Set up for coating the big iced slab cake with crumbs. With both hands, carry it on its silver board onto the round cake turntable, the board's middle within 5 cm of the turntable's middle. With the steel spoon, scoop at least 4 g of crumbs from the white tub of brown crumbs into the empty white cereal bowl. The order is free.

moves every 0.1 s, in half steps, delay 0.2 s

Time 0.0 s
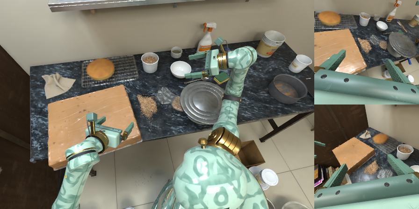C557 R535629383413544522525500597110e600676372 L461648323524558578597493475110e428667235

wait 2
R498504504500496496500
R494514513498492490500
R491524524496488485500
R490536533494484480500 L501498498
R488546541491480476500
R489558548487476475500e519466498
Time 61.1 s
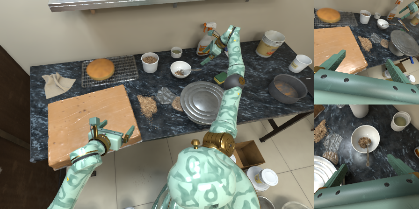C557 R575678453451586513525500597110e595651377 L461655323524558578597493476110e422665229

hold
hold
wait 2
R497498503503498499500
R492496507507496494500
R484494517513492491500
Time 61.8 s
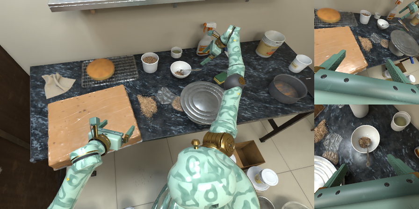C557 R575678453451586513525500597110e595651377 L461655323524558578597493476110e422665229

R474490523520488485500
R460486530526484481500
R446482537533478480500
R431478541539474478500e487486500
R415474543543470478500e485482500
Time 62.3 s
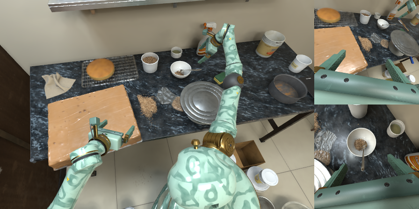C557 R568675459460589523513481597110e592650378 L461655323524558578597493476110e422665229

R395468538549466480500e483482503
R377468530550462481500e481486502
R358470517550458486500e481484502
R340474500550454492500e483482499
R330482478549452498500e485482500
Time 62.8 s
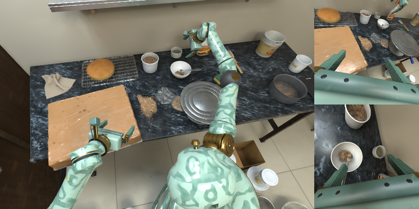C557 R545669468467583546482447583110e588646378 L461655323524558578597493476110e422665229

R326494454545448503500e485482500
R328506428539448507500e483478499
R337518408531448510500e481480498
R353528389524448515500e482476496
R376536377516450518500e484480497
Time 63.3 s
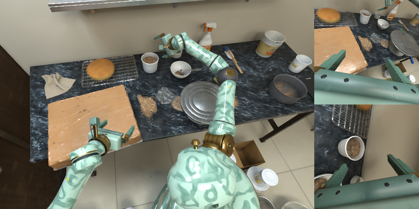C557 R496667458443559557452420535110e581639378 L461655324524558578597493476110e422665229

R399542369509454519500e487478494
R424544369502460519500e489482495
R446542372500466520500e488480497
R465538379495470520500e491486496
R481534388492476518500e495488496
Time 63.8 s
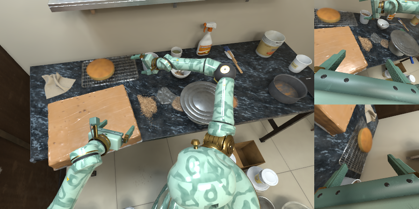C557 R470677430418544536456411508110e577634377 L461655323524558578597493476110e422665229

R492530402490480517500e495488496
R501522417492484514500e495490496
R505518432492488512500e497492497
R507514446493492510500e497492497
R508508462494494508500e496496498
